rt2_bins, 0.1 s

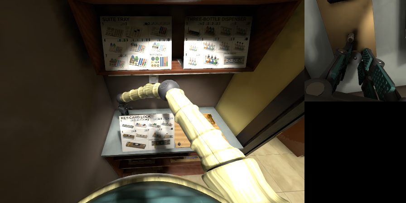R 822 230 66, 0 0 -100, -89 45 0, 23. Base. Camera 134 -4 844, 76 -3 -65, -5 -100 0

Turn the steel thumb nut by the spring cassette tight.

0 128 128 128 128 128 88 255 128 128 128
